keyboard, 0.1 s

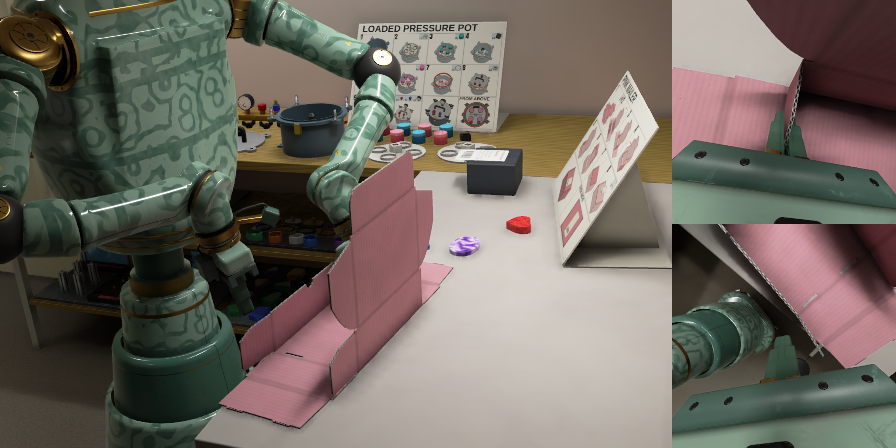R -193 614 1166, 17 98 13, 51 2 -86, 0. L 49 682 1308, 45 85 -27, -52 0 -85, 2. Base. Camera 1480, -3 38 92, 100 8 0

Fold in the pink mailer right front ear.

R> a1 f16 s9 i1 e4 l1 L> x2
